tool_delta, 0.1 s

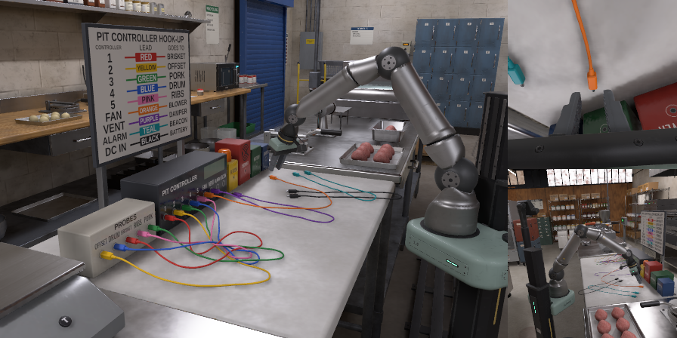R 83 427 1621, -28 91 32, -75 0 -66, 27. Camera 478, 0 26 97, 100 -1 0

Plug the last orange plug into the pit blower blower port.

R507501521500500501500
